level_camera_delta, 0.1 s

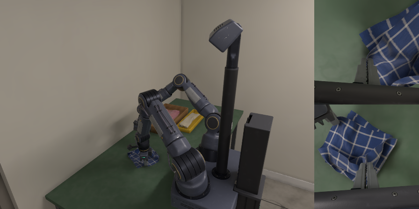R -133 823 1264, -8 96 -27, -93 2 36, 2. L -102 892 1116, 3 99 13, 4 -13 99, 2. Base. Camera 922, -1 40 92, 100 4 0

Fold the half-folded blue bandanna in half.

R500500500500500500502 L479484506513509497498 B500500500
